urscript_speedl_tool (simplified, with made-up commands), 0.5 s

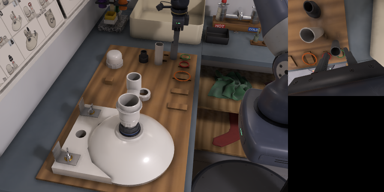R 154 626 1121, 0 100 0, 9 0 100, 48. Base. Camera 1494, 1 65 76, 100 -2 0

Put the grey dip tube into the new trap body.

speedl(in_tool([0.004, -0.001, 0.047, 0.00, 0.00, 0.00]), a=5)
rq_move(144)
set_base([0.000, 0.000, 0.000])
